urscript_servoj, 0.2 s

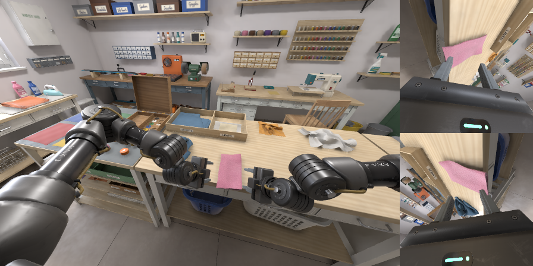R joints 95 30 -106 132 -54 -51 79, 516 -90 980, 66 38 -65, -70 0 -71, 60. L joints 93 26 -103 130 -59 -51 84, 518 69 980, 66 -37 -65, 71 0 71, 60. Torso joints 737. Base. Camera 133 20 1451, 80 19 -57, 23 -97 0
servoj([1.6577, 0.5214, -1.8576, 2.3048, -0.9368, -0.8950, 1.3833]) # right
rq_move(116) # right
servoj([1.6272, 0.4539, -1.8029, 2.2726, -1.0304, -0.8988, 1.4630]) # left
rq_move(116) # left
set_torso([0.737])
set_base([0.000, 0.000, 0.0000])

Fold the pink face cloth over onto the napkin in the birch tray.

servoj([1.6453, 0.5302, -1.8500, 2.2856, -0.9169, -0.8824, 1.3465]) # right
servoj([1.6146, 0.4632, -1.7951, 2.2534, -1.0084, -0.8878, 1.4232]) # left
set_base([-0.022, 0.000, -0.0002])
